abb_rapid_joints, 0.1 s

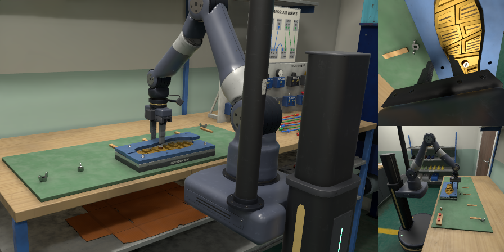R joints -3 40 92 0 49 92, 503 23 67, 0 0 -100, -100 -1 0, 42. Torso joints 522. Base. Camera -616 796 457, 75 -62 -24, -63 -78 4
MoveAbsJ [-2.9,39.9,91.6,0.0,48.5,92.4], vmax, fine, tool0;
g_MoveTo 41.8;
Set_torso [522.0];
Set_base [0.0,0.0,0.0];

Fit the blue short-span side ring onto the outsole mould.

MoveAbsJ [-3.0,40.4,91.6,0.1,48.1,92.4], vmax, fine, tool0;
g_MoveTo 29.6;
